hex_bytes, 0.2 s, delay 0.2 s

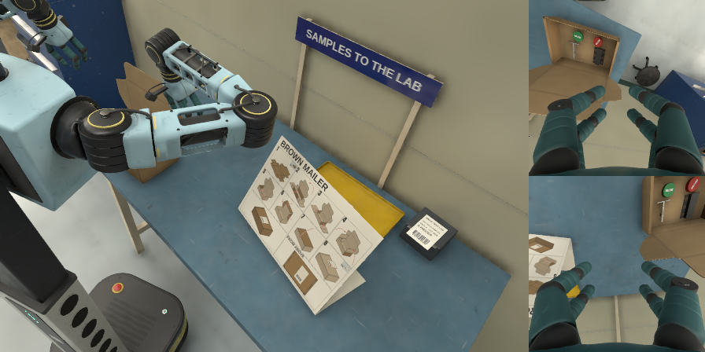R -187 638 834, 12 98 19, -66 -6 75, 66, tips 19 -41 131, 19 41 132, -19 41 131, -19 -41 131. L -552 591 998, 11 96 25, -91 0 41, 30, tips 19 23 131, 19 -23 131, -19 -23 131, -19 23 131. Base. Camera 956, 4 73 68, 100 -6 0

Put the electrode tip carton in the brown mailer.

70465E7437E97CE86E697800800800800800800800800800800800800800800800800800800B9D800800800800800800800800800800800800800800800
